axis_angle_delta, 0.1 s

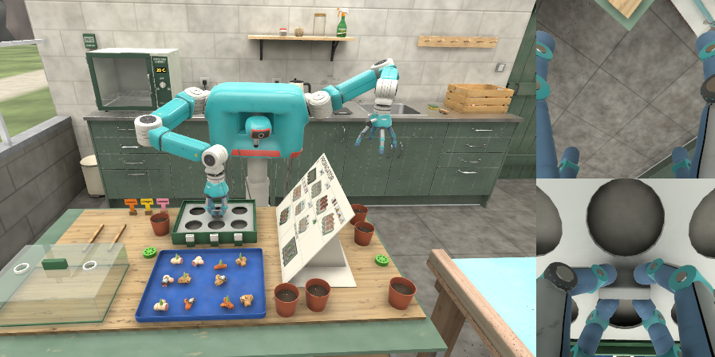R 458 -115 78, 0 -1 -100, 63 78 -1, 23, tips 0 -19 122, 18 0 123, 0 17 123, -17 0 123. L 246 482 276, 0 0 -100, 0 -100 0, 126, tips 0 73 123, 73 0 123, 0 -73 123, -73 0 123. Base. Camera 1414 94 692, -89 -3 -45, -4 100 2

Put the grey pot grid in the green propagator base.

right position: 0.3 -0.9 1.9; rotation: -0.23 -0.80 -0.55 0.1; gripper: 5.8; thumb: 0.0 -2.0 0.1; index: 2.2 0.0 0.0; middle: 0.0 2.2 0.0; ring: -2.3 0.0 0.0
left position: 0.0 0.0 0.0
base: 0.0 0.0 0.0
